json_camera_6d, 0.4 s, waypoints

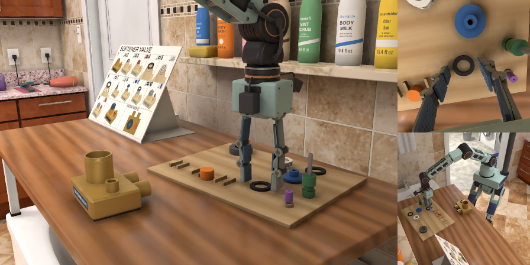R 120 81 740, 3 97 26, 74 15 -66, 57. Base. Camera 302, -2 -97 -25
{"arm": {"position": [0.120, 0.081, 0.740], "rotation": [0.676, -0.208, 0.707, 0.736, 0.154, -0.659], "gripper": 0.057}, "base": [0.000, 0.000, 0.000]}

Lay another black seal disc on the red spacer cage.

{"arm": {"position": [0.120, 0.085, 0.741], "rotation": [0.676, -0.209, 0.706, 0.736, 0.154, -0.659], "gripper": 0.057}, "base": [0.000, 0.000, 0.000]}
